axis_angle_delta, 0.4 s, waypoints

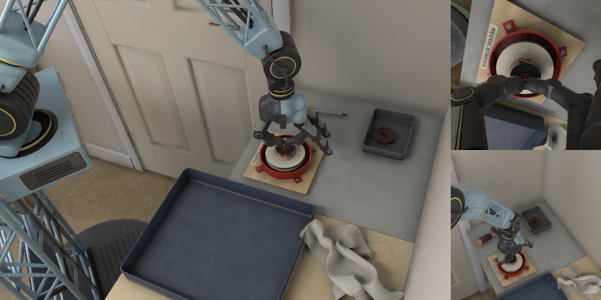R 634 -222 77, 0 -1 -100, 87 -49 0, 3, tips 0 -15 158, 30 106 171, 0 12 160, -30 106 171. Base. Camera 276 -908 936, 19 65 -74, 90 -42 -14

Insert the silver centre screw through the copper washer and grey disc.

position: 0.0 0.0 0.0; gripper: 0.9; thumb: 0.0 -0.3 0.0; index: 0.0 0.6 -0.4; middle: 0.0 0.4 0.0; ring: 0.0 0.6 -0.4
base: 0.0 0.0 0.0
